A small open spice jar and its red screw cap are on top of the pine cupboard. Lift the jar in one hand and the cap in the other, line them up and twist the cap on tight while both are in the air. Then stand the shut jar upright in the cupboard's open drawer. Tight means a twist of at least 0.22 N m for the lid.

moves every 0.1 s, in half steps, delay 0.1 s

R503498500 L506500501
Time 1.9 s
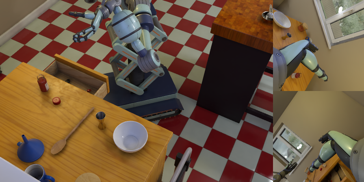C551 R392728635538489408409478465096t515488623i521606624m504606625r487607622e427806724 L439703506404493473477467591096t515512623i521394624m504394625r487393622e524760512

hold
Li501500500r500511501
Li502500500m501500500r500542494
Lm502500500r502564467
Li502500500r503553448
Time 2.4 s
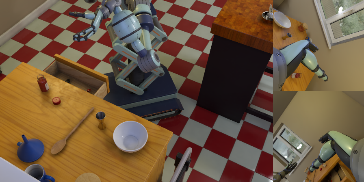C551 R392728635538489408409478465096t515488623i521606624m504606625r487607622e427806724 L439703506404493473477467591096t515512623i522395624m504394625r487420621e523760512

Lr503526454
Lr501503475
Lr500500491
Li500502501r500499496
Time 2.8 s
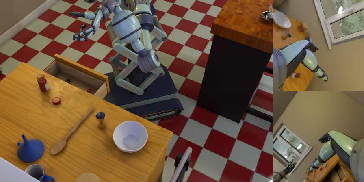C551 R392728635538489408409478465096t515488623i521606624m504606625r487607622e427806724 L439703506404493473477467591096t515512623i524395624m506394625r490460569e523760512

L502504499499502498500t500496501i500507501m500504500r500500498
L497512495497504495500t500493501i500510501m500507500
L490526490495510489500t500490501i500511500m500510500
L483540487493516480500i500504500m500511500
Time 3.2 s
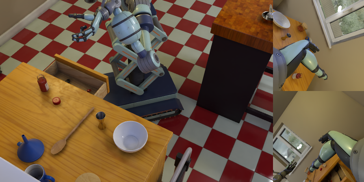C551 R392728635538489408409478465096t515488623i521606624m504606625r487607622e427806724 L437705505403496476478469593091t515507624i524403626m506399625r490460566e523762512

L477552485490520475500t500495500i500504500m500505500
L474554481489522474500t500495500m500505500
L473556483489522474500t500492501i500505500r500500499
L474556484489520474500t500498500i500501500m500502500r499500500
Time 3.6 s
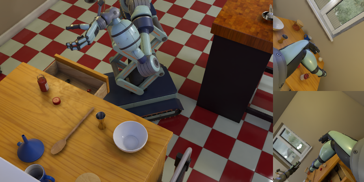C551 R392728635538489408409478465096t515488623i521606624m504606625r487607622e427806724 L431718502401513491488479597077t515500624i524409626m506407625r490460566e524772515

L474556484489520474500t500499500r499500500
L473554483489522474500r500500501
L473556483489522474500i500499500r501500500
L473556483489522474500
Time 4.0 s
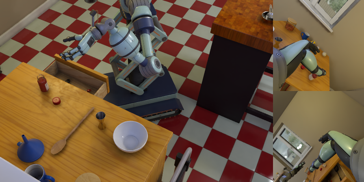C551 R392728635538489408409478465096t515488623i521606624m504606625r487607622e427806724 L425731499406533504501489599073t515497624i524409626m506408625r490460566e526776517

L471556484490522475500
L471554484490520475500
L472556485489520474500
L471554487489522474500
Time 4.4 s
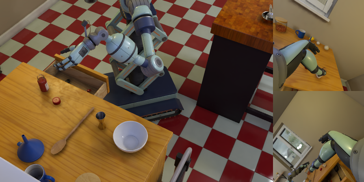C551 R392728635538489408409478465096t515488623i521606624m504606625r487607622e427806724 L418745495416551515516496599074t515497624i524409626m506408625r490460566e528774516

L471554487489522474500
L472556488489522474500
L476552490491520477500
L483544493490516480500
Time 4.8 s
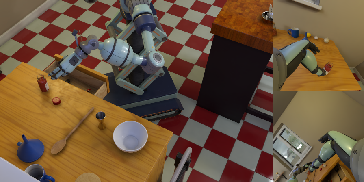C551 R392728635538489408409478465096t515488623i521606624m504606625r487607622e427806724 L411758492431569523532499595074t515497624i524409626m506408625r490460566e529765514

L492530496494512485500e490428485
L503518498497506492500e484464492
L507510500498504497500e487484495
L510508503e485492496
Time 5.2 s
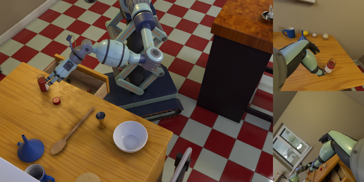C551 R392728635538489408409478465096t515488623i521606624m504606625r487607622e427806724 L408765491440576525538500592074t515497624i524409626m506408625r490460566e527756512

L511502502499502498500e488492497
L512500503e486496498
hold
hold
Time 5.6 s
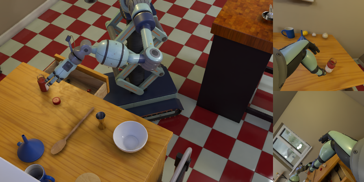C551 R392728635538489408409478465096t515488623i521606624m504606625r487607622e427806724 L407765490442577525539500592074t515497624i524409626m506408625r490460566e526756511

hold
hold
hold
L515500504e493490497
Le498484497
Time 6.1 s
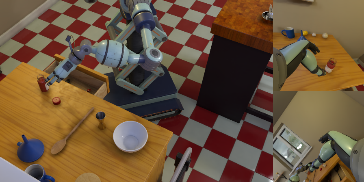C551 R392728635538489408409478465096t515488623i521606624m504606625r487607622e427806724 L407765491441577525539500592074t515497624i524409626m506408625r490460566e526756511

L515500504
hold
hold
L503508505t500499500i500501500m501502500e479506498
L495518506500498500500t500495500i500504500m501505500e473504497
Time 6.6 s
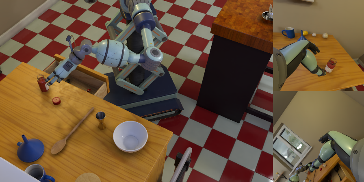C551 R392728635538489408409478465096t515488623i521606624m504606625r487607622e427806724 L408765490441577525539500592074t515497624i524409626m506408625r490460566e527756511

L480510507499498506500e467490494
L466528514500500503500t500495500i500504500m500505500e441536500
L460538519t500496500i500504500m500505500
L452538522t500496500i500504500m500505500
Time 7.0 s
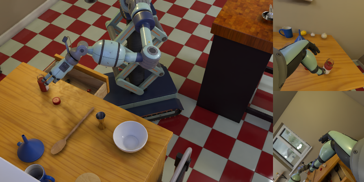C551 R392728635538489408409478465096t515488623i521606624m504606625r487607622e427806724 L401769492440576525539501592065t515493624i524413626m507413625r490460566e523754511

L457526516t500496500i500504500m500505500
L466520517t500496500i500504500m500505500
L479512512t500496500i500505500m500505500
L490508507t500496500i500505500m500505500
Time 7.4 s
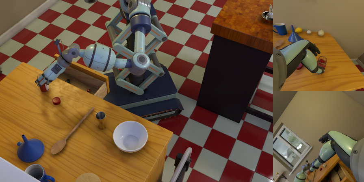C551 R392728634538489408409478465096t515488623i521606624m504606625r487607622e427806724 L391775496441577525539500592055t515488624i524418626m507419625r490460566e511766512

Lt500496500i500505500m500505500
L503500500t500496500i500505500m500505500
Lt500496500i500506500m500505500
Lt500496500i500506500m500505500
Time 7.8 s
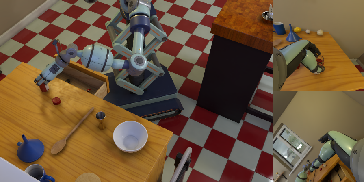C551 R392728634538489408409478465096t515488623i521606624m504606625r487607622e427806724 L389777497441576525539500592044t515484624i524424626m507426625r490460566e508768513

Lt500496500i500506500m500505500
Lt500496500i500506500m500505500
Lt500496500i500506500m500505500
Lt500495500i500506500m499500500
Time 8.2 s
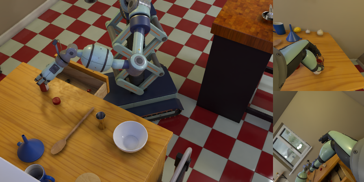C551 R392728635538489408409478465096t515488623i521606624m504606625r487607622e427806724 L389776497441576525539500592033t515479624i524431626m507431625r490460566e508768513

Lt499500500i500506500m500499500
Li500504500
Lt500493499i499504499m500505499
Lt501485497i499505498m500508498r500500497
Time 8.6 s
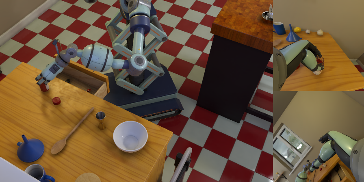C551 R392728635538489408409478465096t515488623i521606624m504606625r487607622e427806724 L389776497441576525539500592030t515479625i524436626m506431626r490460566e508768513

Lt502481495i499507497m499509497
hold
R504500499t500502501i500499501m500498500r500498500 L506498501i499509497m499509497r500500497
R507512495t500505501i500495501m500495500r500495500 L507490503t501483496m500509497
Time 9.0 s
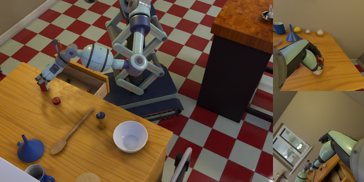C551 R392728635538489408409478465096t515488623i521606624m504606625r487607622e427806724 L389776497441576525539500592027t516476624i524436625m506433625r490460563e508768513

R508528487502502499500t500508501i500493501m500492500r500492500 L511478509r500500497
R513552476504504495500t500507501i500493501m500490500r500495500 L518466532500508503500
R517574466507504493500t500506500i500495500m500495500r500495500 L522462555498516501500r500500497
R520586459507504493500t500501500i500499500m500500501r500495500 L525470580500522500500
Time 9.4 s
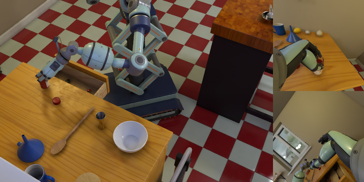C551 R393735631537490408408480466088t515495624i521598625m504599625r488600622e432810724 L390773501441576526541500591026t516476624i524436625m506434625r490460560e510766512

R519590457508504494500t500508501i500496501m500499500e550538481 L526482595500528500500
R519594457508504494500t500501500i500499500r500499500 L523494601500532500500r500499498
R517594456507506493500t500505500i500497500m500499499r500499500 L523500601500532500500
R517592456507506493500t500512500i500494500m500497500 L522502603501532502500e480526507
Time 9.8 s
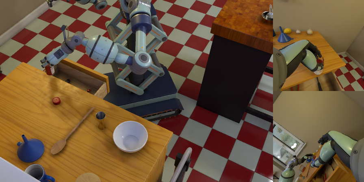C551 R396755622533493406406487468079t515501625i521594626m504596625r488595622e444818721 L395769521448577537558501581026t515476624i524436625m506434625r490459558e514763512

R519592457508504494500t500498500i500501500m500499500 L522508603501532502500r499499499
R517592458509504491500i500501499 L522514603500532500500
R515590460509506491500i500503499 L522520600500532500500
R515578462507504495500 L521524598500532500500
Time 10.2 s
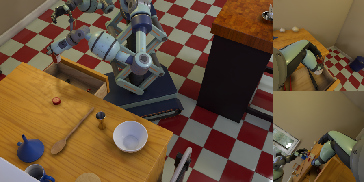C551 R399776612529497404405494471076t515503625i521593626m504594625r488595622e456824717 L399771544458577548576501565026t515476624i524436625m506434625r490458556e514765512

R515564470505504497500e503500498 L519528599502532499500
R510542480505502497500e492496503 L519530599502532499500
R506524491503502498500e490498497 L520530596500530500500
R504510495 L516526584500528500500
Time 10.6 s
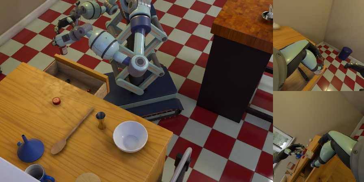C551 R402790606527499404404499473080t515499625i521594625m504594625r488595622e462825716 L403777567471577557590500544026t515476624i524436625m506434625r489458556e510771514

R503504498 L514522568500522500500
L511514546501514502500
L507506527501508502500
R504498499 L505502514500506500500
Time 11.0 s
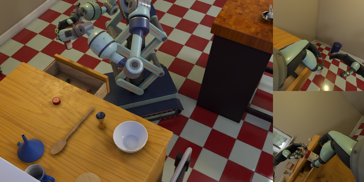C551 R402792605526500403403500474080t515499625i521594625m504594625r488595622e462826716 L406782582481577561596501529026t515476624i524436625m506434625r489458556e505777517

L503500505
hold
L504498499
hold
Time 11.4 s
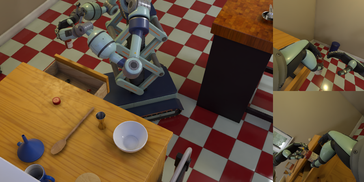C551 R402792605526500403403500474080t515499625i521594625m504594625r488595622e462826716 L406783584483577562596501526026t515476624i524436625m506434625r489458556e503778517

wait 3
R504498502
R506496501
R506496501
hold
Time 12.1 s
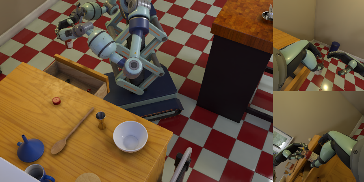C551 R402792605526500403403500474080t515499625i521594625m504594625r488595622e463826716 L406783584483577562596501526026t515476624i524436625m506434625r489458556e504778517

hold
hold
Re468490513
Re453482527
Re448478530
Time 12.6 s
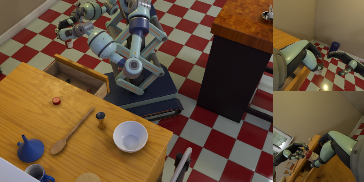C551 R402792605526500403403500474080t515499625i521594625m504594625r488595622e461825717 L406783584483577562596501526026t515476624i524436625m506434625r489458556e504778517

Rt500499499i500498500m500499500e448478527
R505500494502500499500t500502499i500494500m500496500r500496500
R508498484t500504500i500493501m500495500r500495500
R512498469504500499500t500506500i500493500m500495500r500495500
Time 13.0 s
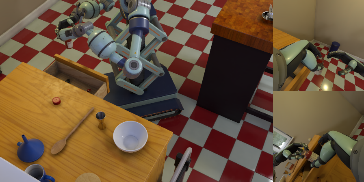C551 R402792604526500403403500474078t515499624i521592625m504593625r488594622e455823722 L406783584483577562596501526026t515476624i524436625m506434625r489458556e504778517

R514498458t500506500i500494500m500495500r500495500
R513498453504500499500t500505500m500495500r500495500
R515498452504500499500t500505500i500495500m500495500r500495500
R516498457504500499500t500505500i500495500m500495500r500495500
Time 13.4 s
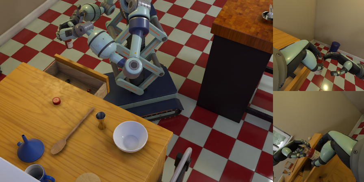C551 R404792596526503403403501474064t515506624i521584625m504587625r488587622e457825713 L406783584483577562596501526026t515476624i524436625m506434625r489458556e504778517

R515500462t500505500i500495500m500495500r500495500
R510500473t500505500i500495500m500495500r500495500
R507500483t500505500i500495500m500495500r500495500
Rt500505500i500495500m500495500r500495500
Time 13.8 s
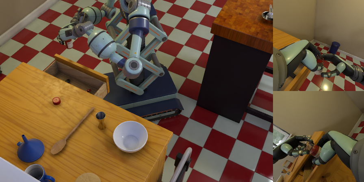C551 R406792588526504404403502474053t515512624i521578625m504581625r488581622e459825704 L406783584483577562596501526026t515476624i524436625m506434625r489458556e504778517

Rt500504500i500495500m500495500r500495500
Rt500504500i500501500m500495500r500495500
Rt500504500i500501500m500495500r500495500
R504498499t500504500m500495500r500495500
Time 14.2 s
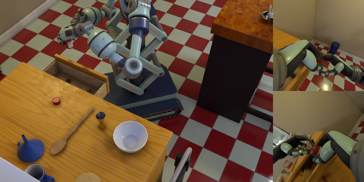C551 R407793587526504404403502474043t515517624i521574625m504575625r488575622e459826703 L406783584483577562596501526026t516477624i524436625m506434625r489458556e504778517

Rt500504500m500500499r499500500
Rt500502500i500499500m500499500r500499500
Rt501517496i500490498m500495498r500497499
Rt502530491i500482496m500489497r501495499
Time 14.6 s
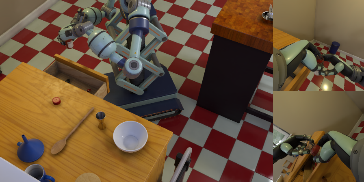C551 R407793587526504404403502474040t515519624i521575625m504574625r487574622e459826703 L406783584483577562596500526026t516477624i524436625m506434625r489458556e504778517

Rt504537486i499479494m500486495r501493498
Rt503536487i499480495m500487496 Lt501484497i498508498m500507497r500499500
Rt503537486i499479494m501486496 Lt501493499i499504499m500503499
Rm501486496r500494499 L504496499t500501500i501500500m499500500r500501500
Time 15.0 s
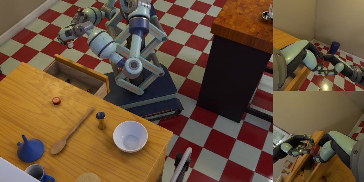C551 R407792587526504404403502474035t516522624i520573625m504572625r488572621e459826703 L406783584483577562596501526026t516476624i524436625m506434625r489458556e504778517

L503496498i501500500m500499500r500501500
L503494498t500501500i500499500
L504486492t500501500m500499500
L508474484t500502500i499498500m500498500
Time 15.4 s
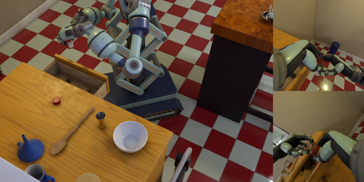C551 R407793587526504404403502474035t516522624i520572625m504572625r487572621e459826703 L406782584483577562596501526030t516478624i525435626m506433626r489458556e504777517

L512460465499498498500t500505500i500494500m500494500r500500502
L513448442495496496500t500508500i500488500m500490500r500501505
L512456420489492495500t499510500i500487500m500488500
L509474405485486493500t499510500i500487500m500488500r500501506
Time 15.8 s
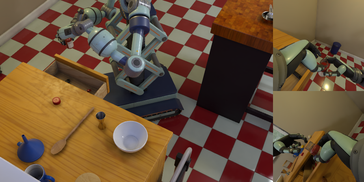C551 R407793587526504404403502474035t516522624i520572625m504572625r487572621e459826703 L408775576483578560596500528040t516483625i524428626m506427626r489458558e507770514

L506492398483484490500t499511500i500489500m500489500r501501505
R503498500500498503500 L504502396482482488500t500511500i500489500m500489500r501501505
R503498500498498504500 L504504396481482487500t500509500i500491500m500491500
R504498499495500503500 L503504397481482487500t500504500
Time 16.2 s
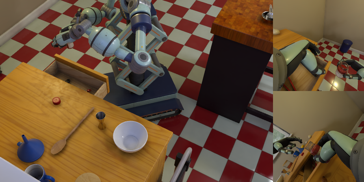C551 R407793587527504404404502474035t516522624i520572625m504572625r487572621e458825703 L408772554482586548592497539068t515496625i524413626m506413626r490460565e514760511

R504498499495500503500 L503506397480482490500
R503498498495500503500 L504506396480482490500
R503498498495500503500 L504506396479484488500
R504498499495500503500 L503504397479484488500
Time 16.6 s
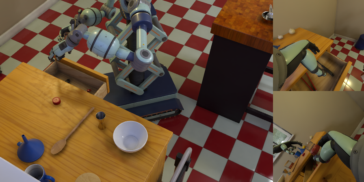C551 R407792586526502404404498474035t516522624i520572625m504572625r487572621e458825704 L408774530485593533586495551077t515500625i524407626m506407626r490460566e515756510

L501506398480482490500
R504498499500500503500t501537486r501494499 L501506398480482490500
R504498499 L503506397480482490500
L504506399480482490500
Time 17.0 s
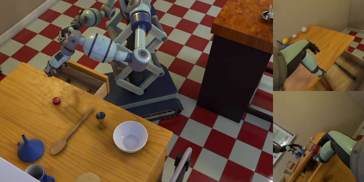C551 R407792586526500404404496474035t516522624i520572625m504572625r487572621e458825704 L408775507491598517578496562077t515500625i524407626m506407626r490460566e512756510

L502506410483484490500
R503498500 L501504423484486492500
L500502446488490494500
L504502468492494496500
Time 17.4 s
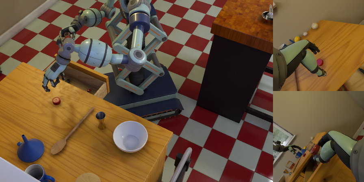C551 R407792586526501404404495474035t516522624i520572625m504572625r488572622e458825704 L408777486498600504570498571077t515500625i524407626m506407626r490460566e506757511

L504500485
L504498495
L503498498498500501500
hold
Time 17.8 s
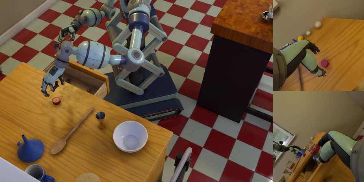C551 R407792586526500404404495474035t516522624i520572625m504572625r488572622e458825704 L408777481500600501568499573077t515500625i524407626m506407626r490460566e504757511

hold
hold
L504506499t500499500m500502500
L502516496t500496500i499503500m500505500
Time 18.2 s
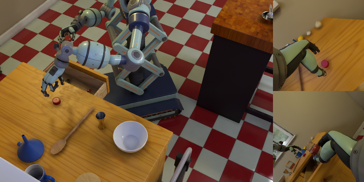C551 R407792586526500404404495474035t516522624i520572625m504572625r488572622e458825704 L408777481500600500568500573077t515500625i524407626m506407626r490460566e504757511

L503526493
L501532492t500496500m500505500e474528509
L500534490500498500500t500496500i500502500m500505500e473530510
L500536493t500496500i500502500m500505500e476522507
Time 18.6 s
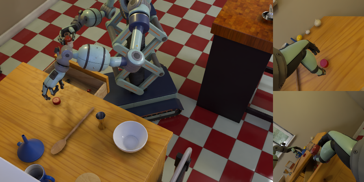C551 R407792586526500404404495474035t516522624i520572625m504572625r488572622e458825704 L407783479500600500568500573069t515496625i523410626m506413626r490460566e505759511

Rt500537486 L503534493t500496500m500505500
L504534495t500496500i500502500m500505500
L503530498t500496500i500502500m500505500
L504526499t500496500i500502500m500506500
